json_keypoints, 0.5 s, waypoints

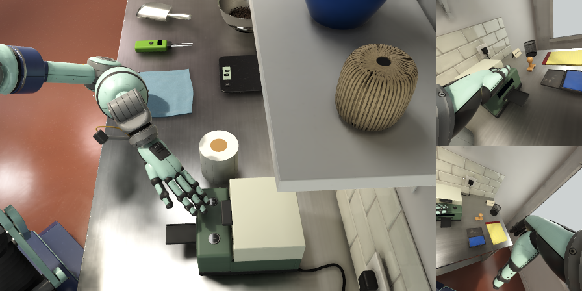R 381 46 408, 0 0 -100, 100 0 0, 96, tips 15 -12 123, 21 106 124, 4 106 125, -13 107 122. L 466 361 108, 16 -25 -96, -98 -14 -13, 31, tips 55 -104 74, 27 -145 95, 5 -154 102, -17 -145 97. Camera 915 84 923, -44 45 -78, 73 68 -2
{"right": {"points": [381.5, 46.2, 527.6, 323.5, 46.1, 407.6, 439.5, 45.9, 407.5], "thumb": [14.9, -12.0, 123.1], "index": [21.1, 105.6, 124.2], "middle": [3.9, 106.3, 125.3], "ring": [-12.6, 106.7, 121.6]}, "left": {"points": [447.1, 390.1, 222.8, 441.0, 357.1, 104.9, 490.8, 364.2, 111.2], "thumb": [55.4, -103.7, 74.5], "index": [26.8, -145.1, 95.3], "middle": [4.6, -153.7, 102.1], "ring": [-17.3, -145.1, 97.3]}}

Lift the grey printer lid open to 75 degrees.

{"right": {"points": [381.3, 46.7, 528.3, 323.4, 46.7, 408.3, 439.4, 46.5, 408.4]}, "left": {"points": [482.9, 398.3, 204.3, 476.8, 365.3, 86.3, 526.6, 372.5, 92.7], "index": [26.8, -145.4, 95.2], "middle": [4.8, -153.1, 101.5]}}
